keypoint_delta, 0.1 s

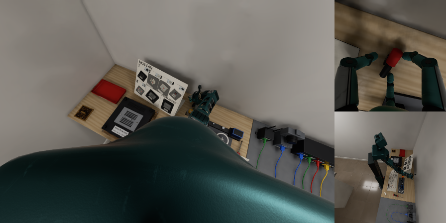R 231 822 438, 1 99 10, 77 5 -64, 66, tips 0 -41 152, 35 20 153, -36 20 153. Base. Camera 1691, 0 91 41, 100 0 0

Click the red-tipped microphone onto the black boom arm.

R500507500497500503504500497t500501500i501500500m500500500 B500500500
